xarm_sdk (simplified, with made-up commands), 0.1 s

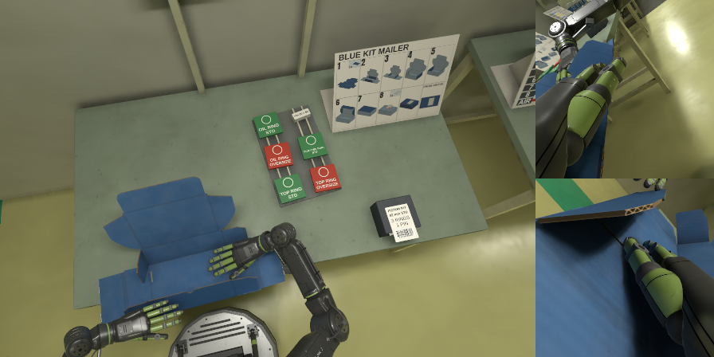R 394 -191 756, 4 32 -95, -21 93 30, 31, tips 55 103 75, 27 145 95, 5 155 100, -18 144 98, -40 123 85. L 247 95 792, 0 -36 -93, -10 93 -36, 28, tips 56 -104 74, 27 -144 97, 4 -151 106, -17 -145 98, -37 -126 81. Base. Camera 252 -264 1945, 33 -7 -94, -21 -98 0
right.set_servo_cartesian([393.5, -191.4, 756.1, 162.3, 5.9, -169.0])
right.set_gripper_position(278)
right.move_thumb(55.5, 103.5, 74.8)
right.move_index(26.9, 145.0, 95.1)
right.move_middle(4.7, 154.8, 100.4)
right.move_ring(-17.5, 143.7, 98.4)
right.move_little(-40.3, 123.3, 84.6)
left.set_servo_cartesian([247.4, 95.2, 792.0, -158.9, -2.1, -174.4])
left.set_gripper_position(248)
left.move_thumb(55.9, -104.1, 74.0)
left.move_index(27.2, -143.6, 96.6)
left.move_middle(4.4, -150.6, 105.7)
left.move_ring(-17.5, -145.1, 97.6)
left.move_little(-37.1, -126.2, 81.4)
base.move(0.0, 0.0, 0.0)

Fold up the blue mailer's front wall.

right.set_servo_cartesian([391.2, -198.1, 737.2, 167.9, 5.2, -168.2])
right.set_gripper_position(147)
right.move_thumb(54.5, 103.2, 74.3)
right.move_index(28.9, 122.8, 114.1)
right.move_middle(8.8, 135.8, 117.8)
right.move_ring(-17.4, 139.1, 103.2)
right.move_little(-40.3, 123.0, 84.0)
left.set_servo_cartesian([254.7, 103.0, 783.9, -159.6, -8.6, -172.3])
left.set_gripper_position(250)
left.move_thumb(55.9, -104.3, 74.1)
left.move_index(26.5, -143.8, 96.4)
left.move_middle(4.4, -153.5, 101.5)
left.move_ring(-17.5, -144.3, 97.2)
left.move_little(-42.9, -124.8, 82.1)
base.move(0.1, 0.0, 0.0)
